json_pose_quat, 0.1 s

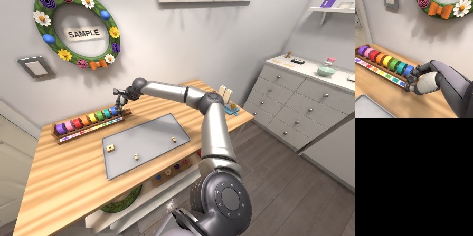R 627 -230 121, 18 56 -81, 95 -32 -1, 9, tips 13 28 105, 21 48 106, 5 50 105, -9 36 48. Base. Head -50 45. Camera 102 -65 516, 45 -54 -71, -77 -64 0
{"arm": {"position": [0.627, -0.230, 0.121], "rotation": [0.183, -0.775, -0.552, -0.248], "gripper": 0.009, "thumb": [0.013, 0.028, 0.105], "index": [0.021, 0.048, 0.106], "middle": [0.005, 0.050, 0.105], "ring": [-0.009, 0.036, 0.048]}, "base": [0.000, 0.000, 0.000], "head": [-0.881, 0.792]}

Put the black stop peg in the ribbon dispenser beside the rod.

{"arm": {"position": [0.669, -0.292, 0.118], "rotation": [0.171, -0.777, -0.556, -0.240], "gripper": 0.000, "thumb": [0.014, 0.039, 0.101], "index": [0.019, 0.042, 0.103], "middle": [0.005, 0.044, 0.103]}}
